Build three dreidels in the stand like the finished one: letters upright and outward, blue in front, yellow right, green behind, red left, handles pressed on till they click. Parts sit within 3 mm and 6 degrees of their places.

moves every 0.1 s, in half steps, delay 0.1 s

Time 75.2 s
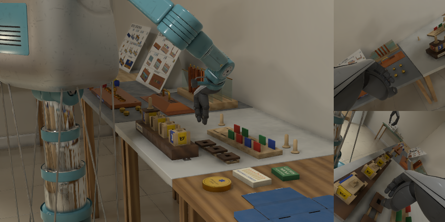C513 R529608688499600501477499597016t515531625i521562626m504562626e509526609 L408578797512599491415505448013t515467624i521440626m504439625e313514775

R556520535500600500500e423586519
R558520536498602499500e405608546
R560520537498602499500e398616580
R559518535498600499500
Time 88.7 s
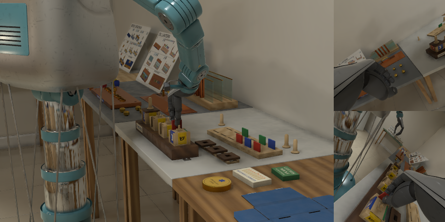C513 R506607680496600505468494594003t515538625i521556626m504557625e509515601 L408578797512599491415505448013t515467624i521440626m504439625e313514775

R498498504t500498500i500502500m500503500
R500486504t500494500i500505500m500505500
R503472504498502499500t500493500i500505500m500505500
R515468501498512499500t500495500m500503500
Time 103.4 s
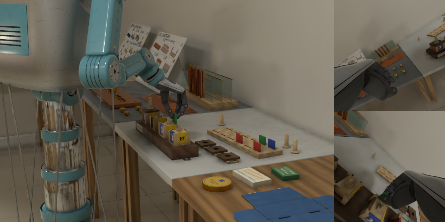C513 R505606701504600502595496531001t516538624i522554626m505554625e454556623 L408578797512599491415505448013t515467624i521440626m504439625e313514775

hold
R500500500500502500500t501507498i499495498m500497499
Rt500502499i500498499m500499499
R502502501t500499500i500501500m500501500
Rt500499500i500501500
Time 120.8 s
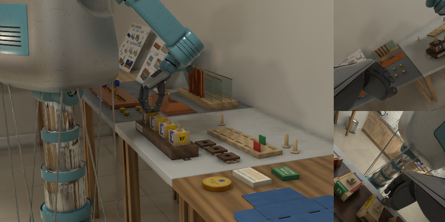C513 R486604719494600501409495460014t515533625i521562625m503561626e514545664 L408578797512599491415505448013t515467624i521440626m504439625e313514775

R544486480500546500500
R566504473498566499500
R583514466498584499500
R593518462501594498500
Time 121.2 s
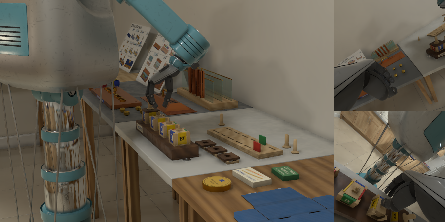C513 R495600715495600502400496491016t515531625i521562625m504562626e517542652 L408578797512599491415506448013t515467624i521440626m504439625e313514775

R599520461501598498500
R601520460498600499500
R601520460498602499500e494460419
R601520462499602497500
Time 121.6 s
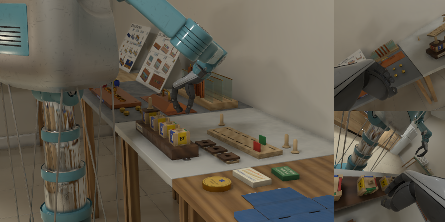C513 R515604707498600503419497558016t515531625i521562625m504562626e517536631 L408578797512599491415506448013t515467624i521440626m504439625e313514775

R601518460499602497500
R601520460498602499500
R601520460498602499500
R601520462498600499500
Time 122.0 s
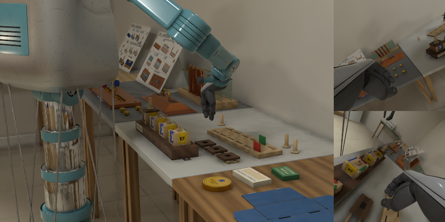C513 R537608699500600502480498598016t515531625i521562625m504562626e515529618 L408578797512599491415506448013t515467624i521440626m504439625e313514775

R600520463500600500500e471524490
R597520464500600500500e451558504
R596520461500598500500e442576522
R589520462498592499500
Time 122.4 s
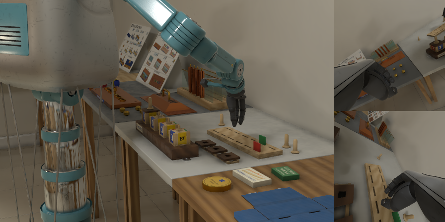C513 R558612691500600501549499587016t515531625i521562625m504562626e510533616 L408578797512599491415505448013t515467624i521440626m504439625e313514775

R572518469497574501500
R553516480497556501500
R531516489498534499500
R513518496498518499500
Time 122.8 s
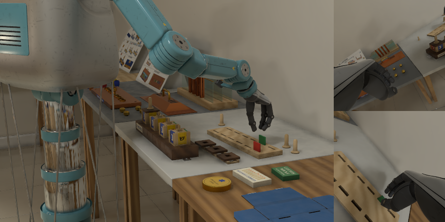C513 R573615685499600501587500549016t515531625i521562625m504562626e502545624 L408578797512599491415505448013t515467624i521440626m504439625e313514775

R503514499
hold
hold
hold
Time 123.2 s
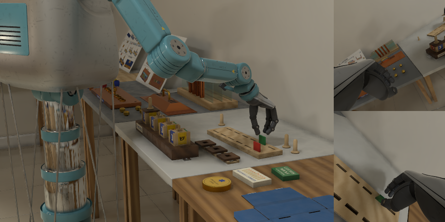C513 R575617684499600500591500541016t515531625i521562625m504562626e501547628 L408578797512599491415505448013t515467624i521440626m504439625e313514775

R500512500t500506500i500495500m500494500
R500524500
R500528500499500497500t500506500i500495500m500494500
R499522502t500506499i500495500m500494499
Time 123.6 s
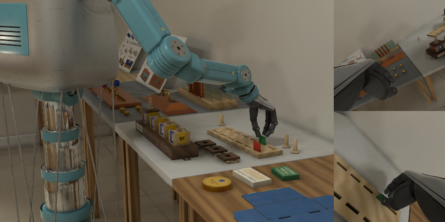C513 R575620684500600500591500542007t515536625i521558625m504557626e501549629 L408578797512599491415505448013t515467624i521440626m504439625e313514775

R499512502500500500500t500505500i500495500m500494500
Rt500502500i500495500m500499500
R501502498t500502499i500499499m500499499
Rt501507497i500497498m500498498
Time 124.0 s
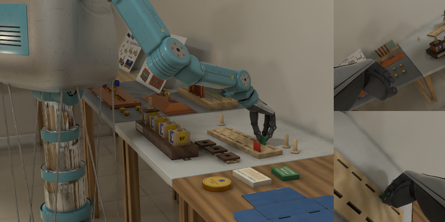C513 R575622684500600500591500542002t515538625i521555626m504554627e501549630 L408578797512599491415505448013t515467624i521440626m504439625e313514775

Rt501511496i500495498m500496498
R500498500t501512496i500494498m500496498
R499486502
R495472502t501510497
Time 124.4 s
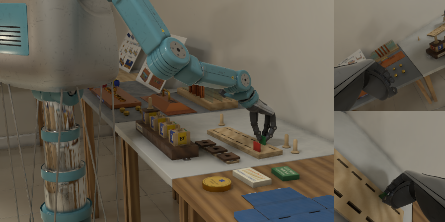C513 R575623684500600500591500542001t515539624i521555625m504555626e501549630 L408578797512599491415505448013t515467624i521440626m504439625e313514775

R479464510
R463466519
R439474532501502498500
R421480540501504498500
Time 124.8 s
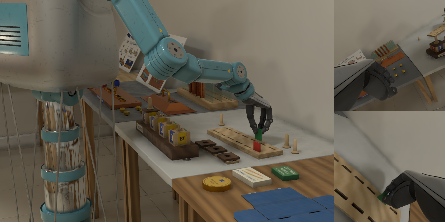C513 R571616686500600500591500542001t515539624i522555625m504555625e499549627 L408578797512599491415505448013t515467624i521440626m504439625e313514775

R403482549
R393480555500504500500
R389478560501504498500
R387478559
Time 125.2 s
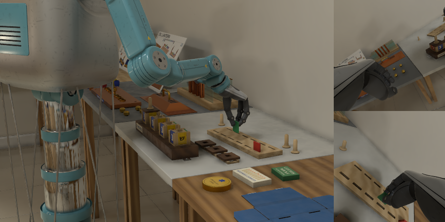C513 R552612696502600500592499539001t515539624i522555625m504555625e486555627 L408578797512599491415505448013t515467624i521440626m504439625e313514775

R388480557501502498500e433524526
R388480557500504500500e433520531
R389478558500504500500e441516533
R389478558501504498500e461510527
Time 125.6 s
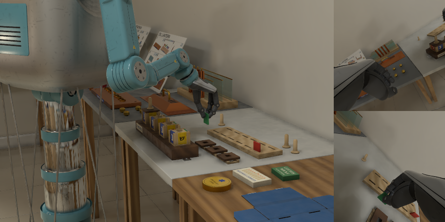C513 R528607708503600501593497537001t515539624i522555625m504555625e471560633 L408578797512599491415505448013t515467624i521440626m504439625e313514775

R393482555e486508522
R401482553500502500500e508506524
R420484542500502500500e519506525
R439490532e511504523
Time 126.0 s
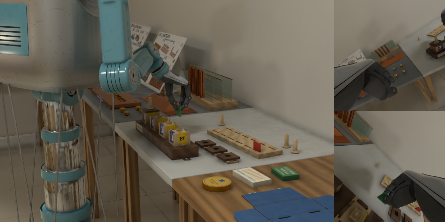C513 R506603720504600501594495534001t515539624i522555625m504555625e466562638 L408578797512599491415505448013t515467624i521440626m504439625e313514775

R461500518e505504516
R479508510e507502508
Re508500502
hold
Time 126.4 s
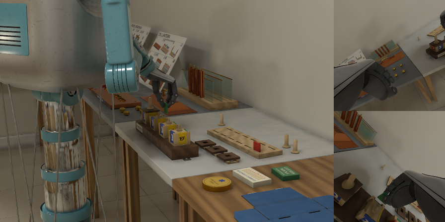C513 R497602724505600501594495534001t515539624i522555625m504555625e468563642 L408579797512599491415505448013t515467624i521440626m504439625e313514775

hold
hold
R500502500
R500504500501496503500
R500506500
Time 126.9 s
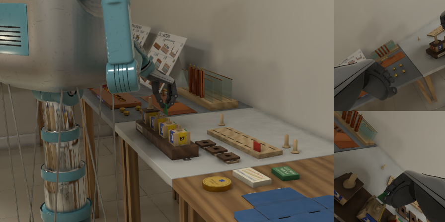C513 R496603725504600501594496534001t515539624i522555625m504555625e469563642 L408578797512599491415505448013t515467624i521440626m504439625e313514775

R500506500
R500508500502498501500
R500508500
R501510498500500500500
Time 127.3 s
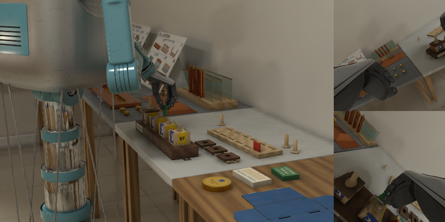C513 R496604725503600502593496536001t515539624i522555625m504555625e469562641 L408578797512599491415505448013t515467624i521440626m504439625e313514775

R500510500
R499508502i499493497m500496498
R500506500
R500506500
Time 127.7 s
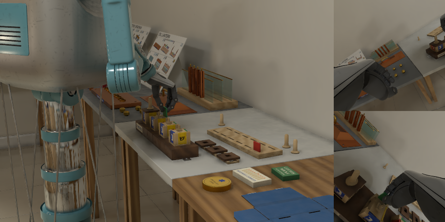C513 R496606725503600502593497536000t515539624i521554625m504554625e469562641 L408578797512599491415505448013t515467624i521440626m504439625e313514775

hold
hold
hold
Rt501505498i500497499m500498499
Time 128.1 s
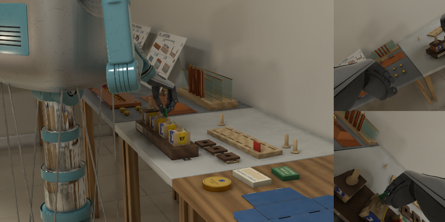C513 R496607725503600502593496536000t515539624i521554625m504554625e469562641 L408578797512599491415505448013t515467624i521440626m504439625e313514775

R500500500500502500500t501500500i500499500m500499500
Rt500499500i500501500m500501500
R502502501t500499500i500502500m500502500
Rt500498500i500502500m500503500
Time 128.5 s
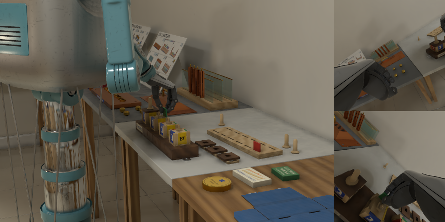C513 R496607725503600502594497535003t516537625i521555625m504555626e469562641 L408578797512599491415505448013t515467624i521440626m504439625e313514775

R504498500t500497500i500503500m500503500
R504482500t500495500i500505500m500506500
R507468499
R516466490
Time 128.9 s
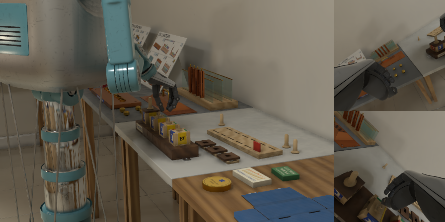C513 R497604725503600502594496535011t515534625i521559625m504560625e469562641 L408578797512599491415505448013t515467624i521440626m504439625e313514775

R532472476
R553490458499498502500i500501500e539486459
R572508442e550476442
R588520428500498500500e554466429
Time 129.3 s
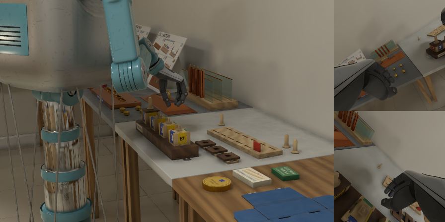C513 R506601718502600502593497536015t515532625i521562625m504562625e473561637 L408579797512599491415505448013t515467624i521440626m504439625e313514775

R597524419500496500500e555456423
R601524417499496502500e556448425
R602522415e552444432
R602524415498498499500e550442442
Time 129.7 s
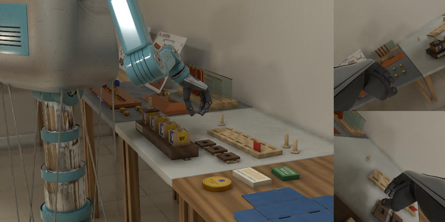C513 R526605702501600502592498538015t516532625i521562625m504562625e485552621 L408578797512599491415505448013t515467624i521440626m504439625e313513775

R602524415498496499500
R602522415499496502500
R601522417
R599522420500498500500
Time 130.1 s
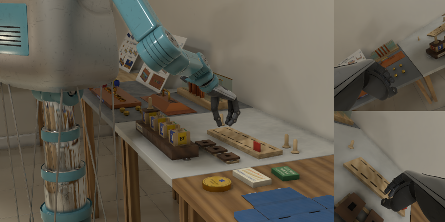C513 R547610684500600501591499540015t516532625i521562625m504562625e495540611 L408578797512599491415505448013t515467624i521440626m504439625e313514775

R593522424498498499500
R577516438498498499500
R555514454
R532516472
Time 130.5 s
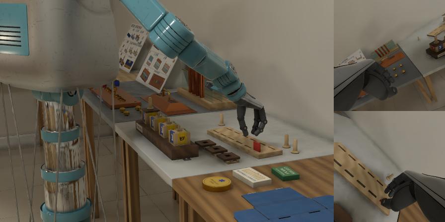C513 R565614669500600500591500542015t516532625i521562625m504562625e504531608 L408578797512599491415505448013t515467624i521440626m504439625e313514775

R516518486
hold
R501504498
hold
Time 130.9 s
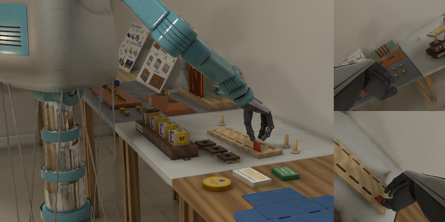C513 R568617666500600500591500542015t516532625i521562625m504562625e506531609 L408578797512599491415505448013t515467624i521440626m504439625e313514775

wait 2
R499514502500498500500t500506500i500495500m500495500
R499526502
R499528502i500495500m500494500
R500522500t500505500i500495500m500494500
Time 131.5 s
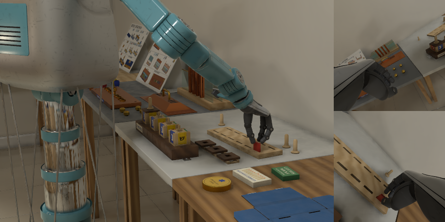C513 R568620666500600500591500542009t516535625i521559626m504559626e505532611 L408578797512599491415505448013t515467624i521440626m504439625e313514775

Rt499505500i500495500m500494500
R500504500t499502500i500494500m500494500
Rt500504499i499498499m500498499
Rt501508497i499497498m500498498
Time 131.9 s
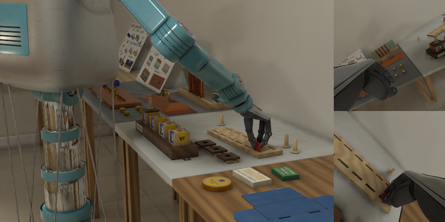C513 R568623667500600500590500543002t515537626i522555626m504554627e505534612 L408578797512599491415505448013t515467624i521440626m504439625e313514775

R498502499499500502500t501513495i499495497m501498497
R498498499
R500488500i500493497m501496498
R498476504500498500500m500495498
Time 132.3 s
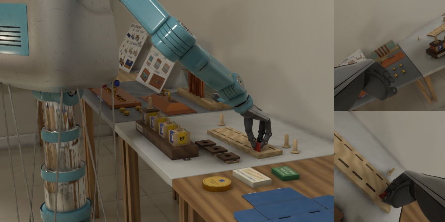C513 R568623667500600500590500543001t515539624i521555625m504555625e505534612 L408578797512599491415505448013t515467624i521440626m504439625e313514775

R485452512500492500500e513460475
R468428524501482498500
R444408543501470498500
R422402561502458501500
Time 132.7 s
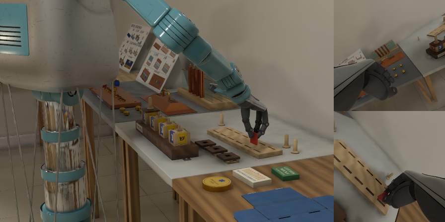C513 R565613669501600500588500548000t515539624i522555625m504555625e507526607 L408578797512599491415505448013t515467624i521440626m504439625e313514775

R403414576502448501500
R390436583500442500500
R387462586502440501500
R387484586502440501500
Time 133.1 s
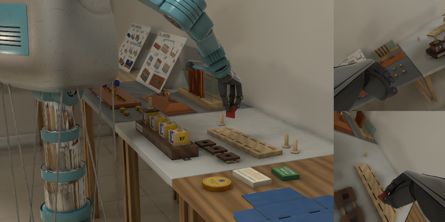C513 R546596684501600501566499575000t515539624i522555625m504555625e512512603 L408578797512599491415505448013t515467624i521440626m504439625e313514775

R388496587503440499500
R388500587503440499500
R388502587504438502500
R388504587504438502500
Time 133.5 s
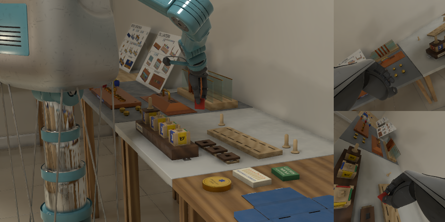C513 R522594701502600502528498596000t515539624i522555625m504555625e516517610 L408578797512599491415505448013t515467624i521440626m504439625e313514775

R388504587504440502500
R393506582504444502500
R410518571502452501500
R432532555502462501500
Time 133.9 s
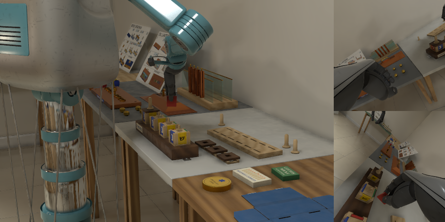C513 R499595719500600504486496599000t515539624i522554625m504554625e517532624 L408578797512599491415505448013t515467624i521440626m504439625e313514775

R458536535502476501500
R477532518502486501500
R490520506
hold
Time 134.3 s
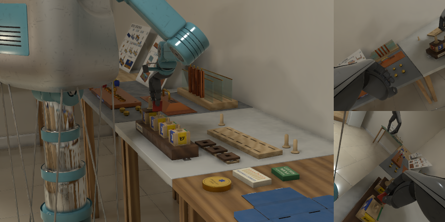C513 R489601727499600504467495594000t515539624i522554625m504554625e515540634 L408578797512599491415505448013t515467624i521440626m504439625e313514775

hold
hold
R500502500502500496500
R501504498503496490500
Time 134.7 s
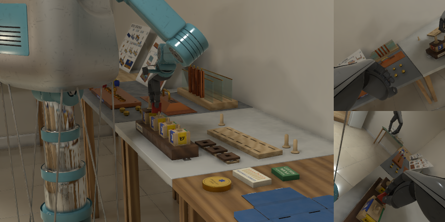C513 R489602727499600505466495594000t515539624i522554625m504554625e515540634 L408578797512599491415505448013t515467624i521440626m504439625e313514775

R499506497504496488500
R499506497501498494500
R500506500
R502508501t502511496i499494498
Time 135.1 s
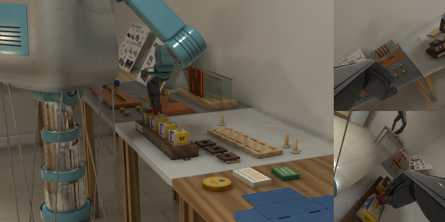C513 R489604727504600506464496593000t515539624i522554625m504554625e513541634 L408578797512599491415505448013t515467624i521440626m504439625e313514775

R500508500
R500508500
R500508500
R500510500
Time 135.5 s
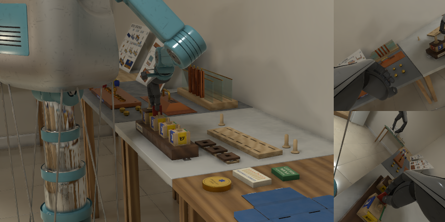C513 R489605727504600506464496593000t516539624i521555625m504554625e513541634 L408578797512599491415505448013t515467624i521440626m504439625e313514775

R500510500
hold
hold
hold
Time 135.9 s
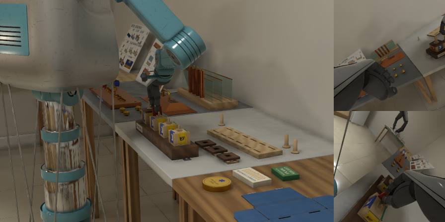C513 R489606727504600506464496593000t516539624i521555625m504554626e513542634 L408578797512599491415505448013t515467624i521440626m504439625e313514775

Rt500505499i500496499m500498499
R502500501500502500500t501500500i500499500m500499500
Rt500499500i500501500m500501500
Rt500499500i500502500m500502500
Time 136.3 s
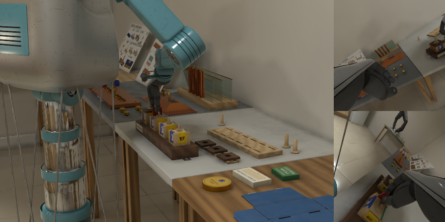C513 R489606727504600506465496594002t516538625i521555626m504555626e513542634 L408578797512599491415505448013t515467624i521440626m504439625e313514775

R499502502t500499500i500503500m500503500
R498500504t500498500i500503500m500503500
R498488504t499494500i500505500m500506500
R498474504t499495500
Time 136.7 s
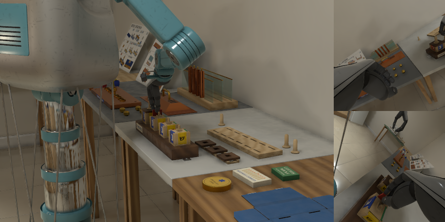C513 R489606727504600506465496594007t516536625i521558626m504558626e512542634 L408578797512599491415505448013t515467624i521440626m504439625e313514775

R499468502
R501472503
R499482502
hold
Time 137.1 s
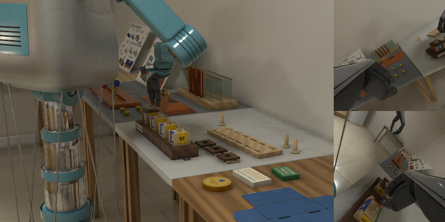C513 R489600728504600506465496594015t515532625i521562626m504562626e514541634 L408578797512599491415505448013t515467624i521440626m504439625e313514775

hold
hold
R508500493500508500500t500495500i500504500m500504500
R519500485500520500500t500490500i500510500m500510500
R535500471499538502500t500485500i500515500m500515500
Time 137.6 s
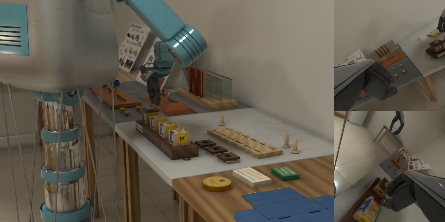C513 R489600727504600506467496594017t515531625i521563626m504563626e514541634 L408578797512599491415505448013t515467624i521440626m504439625e313514775

R551500457497556501500t500482500i500518500m500516500
R569498443496574503500t500481500i500518500m500517500
R582502432498588504500t500485500i500513500m500513500
R592516426498598504500
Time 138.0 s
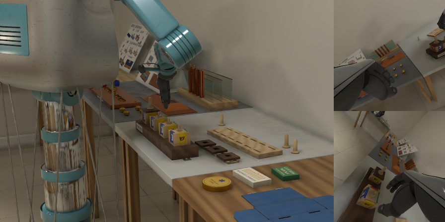C513 R499600719504600503505497600054t515512625i521582626m504581626e508540623 L408578797512599491415506448013t515467624i521440626m504439625e313514775

R594532422498600504500m500504499
R592556426499596502500
R583578430499588502500
R566586442499572502500
